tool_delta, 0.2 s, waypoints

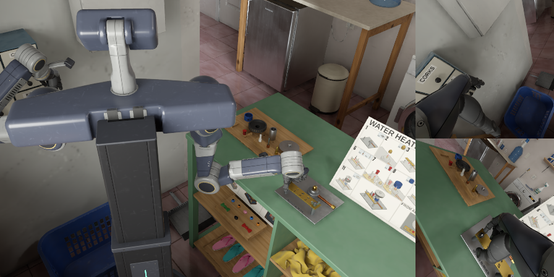R 317 1029 992, 0 100 0, 46 0 89, 24, tips 15 22 125, 15 79 126, 6 43 74, -10 40 67, -21 39 59. L -520 764 1153, 0 100 0, 17 0 -98, 96, tips 15 12 123, 21 -106 124, 4 -106 125, -13 -107 122, -28 -102 104. Base. Camera 1102, 1 64 77, 100 -2 0

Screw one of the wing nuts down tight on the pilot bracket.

R502506501500500501493t500505499i500499500m500500500r500500500l499500500 L500500500t500500500l500497498 B500500500
